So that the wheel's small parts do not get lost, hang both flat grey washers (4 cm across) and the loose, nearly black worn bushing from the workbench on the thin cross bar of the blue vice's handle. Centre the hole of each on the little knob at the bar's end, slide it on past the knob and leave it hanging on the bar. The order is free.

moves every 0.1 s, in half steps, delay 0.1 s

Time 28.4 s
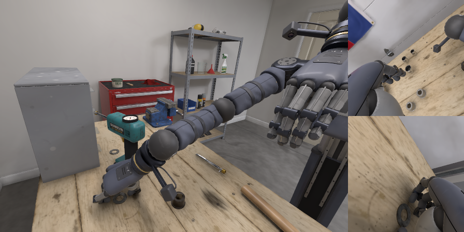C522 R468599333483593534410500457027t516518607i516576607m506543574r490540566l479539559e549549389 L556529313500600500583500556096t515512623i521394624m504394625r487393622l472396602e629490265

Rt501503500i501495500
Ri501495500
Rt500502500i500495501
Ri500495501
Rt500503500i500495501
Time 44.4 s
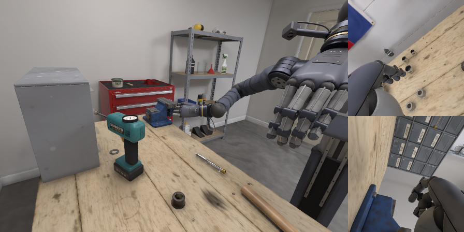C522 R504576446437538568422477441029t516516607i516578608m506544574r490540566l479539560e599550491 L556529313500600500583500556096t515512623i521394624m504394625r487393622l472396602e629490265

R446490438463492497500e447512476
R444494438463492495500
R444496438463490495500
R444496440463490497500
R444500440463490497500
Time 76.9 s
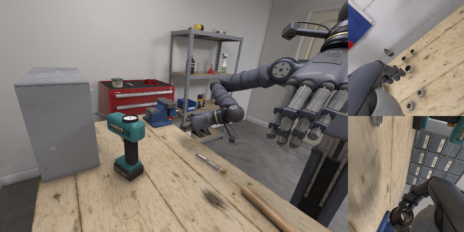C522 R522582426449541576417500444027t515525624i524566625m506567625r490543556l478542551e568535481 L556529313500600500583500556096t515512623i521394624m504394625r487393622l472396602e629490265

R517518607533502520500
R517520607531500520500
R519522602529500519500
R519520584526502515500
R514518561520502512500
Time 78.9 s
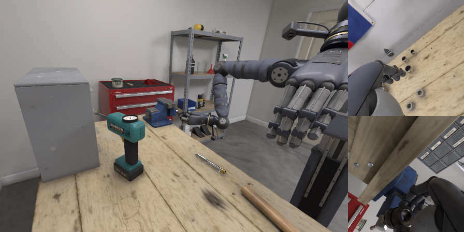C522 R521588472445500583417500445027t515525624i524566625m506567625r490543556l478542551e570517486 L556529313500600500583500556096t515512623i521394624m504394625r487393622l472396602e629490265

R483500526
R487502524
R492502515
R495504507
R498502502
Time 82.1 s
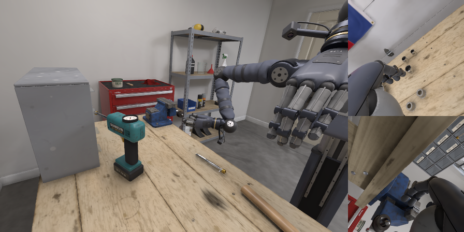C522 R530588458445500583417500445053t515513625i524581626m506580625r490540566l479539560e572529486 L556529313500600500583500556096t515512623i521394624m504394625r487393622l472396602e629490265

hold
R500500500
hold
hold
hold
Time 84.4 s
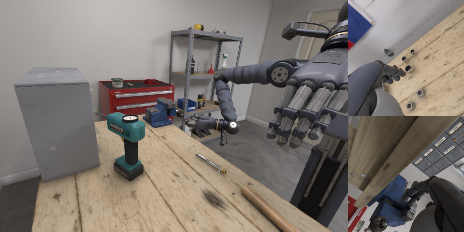C522 R531588457445500583417500445053t515513625i524581626m506580625r490540566l479539560e572529486 L556529313500600500583500556096t515512623i521394624m504394625r487393622l472396602e629490265

done
